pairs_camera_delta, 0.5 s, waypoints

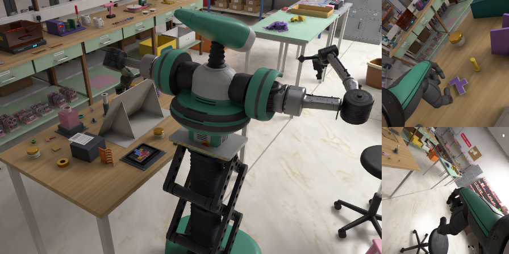R 587 -249 1637, 21 66 72, 3 -74 67, 24, tips 16 20 106, 17 74 108, 6 43 74, -10 40 66, -22 39 60. L -389 -173 2114, 1 85 53, 55 44 -71, 15, tips 17 -26 106, 17 -68 108, 6 -43 74, -10 -40 66, -22 -39 60. Base. Camera 1004, 0 -85 -53

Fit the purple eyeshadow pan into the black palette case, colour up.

R: grip=+1 thumb thumb_x=+0 thumb_y=+0 thumb_z=+0 middle middle_x=+0 middle_y=+0 middle_z=+0 little little_x=+0 little_y=+0 little_z=+0 | L: position x=+3 y=+9 z=+15 rotation rx=+0.0 ry=+0.6 rz=+0.5 grip=+1 thumb thumb_x=+0 thumb_y=+1 thumb_z=+0 index index_x=+0 index_y=+1 index_z=-1 middle middle_x=+0 middle_y=+0 middle_z=+0 ring ring_x=+0 ring_y=+0 ring_z=+0 little little_x=+0 little_y=-1 little_z=-1 | base forward=+0 left=+0 turn_left=+0.0
